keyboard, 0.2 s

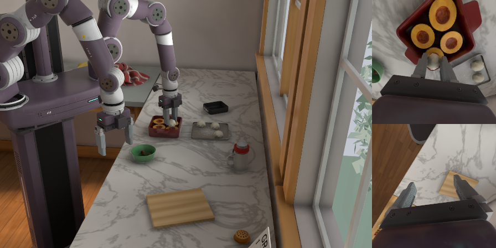R -218 634 1133, 0 100 0, 72 0 69, 94. L -60 782 1632, 1 100 0, 78 -1 62, 33. Base. Camera 854, 1 44 90, 100 -1 0

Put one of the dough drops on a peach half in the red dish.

L> f10 x1
